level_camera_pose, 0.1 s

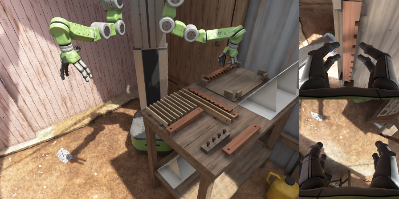R -424 456 867, 0 100 0, 97 0 -26, 126, tips 18 -74 147, 18 74 147, -18 74 147, -18 -74 147. L 521 647 1261, -13 99 11, 62 17 -76, 48, tips 18 33 146, 18 -31 146, -18 -31 146, -18 32 146. Base. Camera 722, -4 59 81, 100 7 0
R394614467500600500597500474126t500500500i500500500m500500500r500500500 L630662565487599511562517424048t500500500i500500500m500500500r500500500 B500500500

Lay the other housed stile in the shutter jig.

L624658554485598509576518438049i500499500m500499500r500501500
